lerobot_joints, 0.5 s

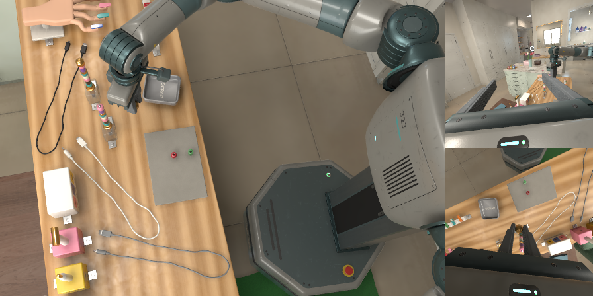R joints 75 39 -68 89 -102 102 -107, 668 -264 1035, 0 0 -100, 44 90 0, 21. L joints 29 51 -1 116 -80 52 -24, 633 274 1283, 60 -80 -7, -80 -60 0, 128. Torso joints 795. Base. Camera 602 218 2115, -12 -30 -95, -99 13 9
{"right_j1.pos": 75.3, "right_j2.pos": 38.9, "right_j3.pos": -68.2, "right_j4.pos": 89.3, "right_j5.pos": -101.8, "right_j6.pos": 101.8, "right_j7.pos": -107.2, "right_grip.pos": 16, "left_j1.pos": 29.0, "left_j2.pos": 50.7, "left_j3.pos": -0.6, "left_j4.pos": 115.6, "left_j5.pos": -79.5, "left_j6.pos": 51.7, "left_j7.pos": -24.4, "left_grip.pos": 100, "t1.pos": 794.9, "forward.pos": 0.0, "left.pos": 0.0, "turn_left.pos": 0.0}

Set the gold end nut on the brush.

{"right_j1.pos": 80.4, "right_j2.pos": 35.4, "right_j3.pos": -69.7, "right_j4.pos": 78.3, "right_j5.pos": -100.9, "right_j6.pos": 102.2, "right_j7.pos": -131.4, "right_grip.pos": 0, "left_j1.pos": 28.9, "left_j2.pos": 50.7, "left_j3.pos": -0.6, "left_j4.pos": 115.6, "left_j5.pos": -79.5, "left_j6.pos": 51.7, "left_j7.pos": -24.5, "left_grip.pos": 100, "t1.pos": 794.9, "forward.pos": 0.1, "left.pos": 0.0, "turn_left.pos": 0.0}
